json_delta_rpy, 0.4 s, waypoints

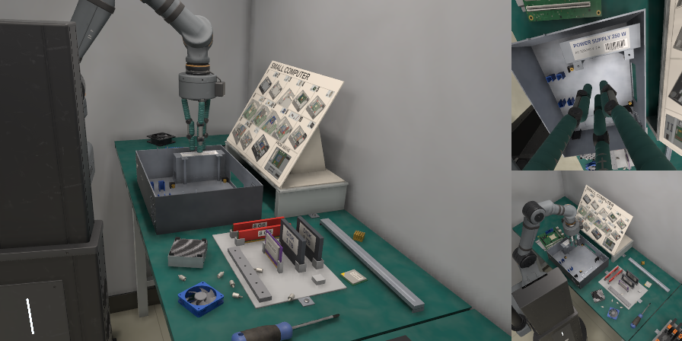R 247 -360 133, -1 -1 -100, 63 -78 0, 18. Base. Camera -883 -237 491, 91 -23 -35, -23 -97 5

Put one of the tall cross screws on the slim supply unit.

{"arm": {"position": {"x": 0.2, "y": -0.1, "z": -0.1}, "rotation": {"roll": 0.0, "pitch": 0.1, "yaw": 0.0}}, "base": {"forward": 11.5, "left": 1.2, "turn_left": -10.5}}
